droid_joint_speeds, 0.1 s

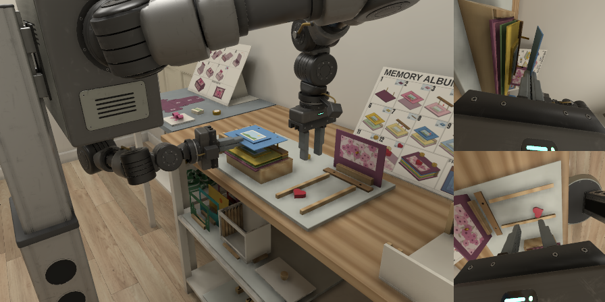R joints 103 32 -119 113 -66 2 79, 479 -238 133, 0 0 -100, -100 0 0, 36. L joints -1 2 -77 109 68 -6 75, 403 -30 116, 99 -17 0, 0 0 100, 1. Torso joints 788. Base. Camera -115 -812 512, 47 78 -41, 84 -54 -5

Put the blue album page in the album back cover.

[0.00, 0.00, 0.00, 0.00, 0.00, 0.00, 0.00, 0.67, 0.00, 0.00, 0.00, 0.00, 0.00, 0.00, 0.00, 1.00, 0.000, 0.000, 0.000, 0.00]
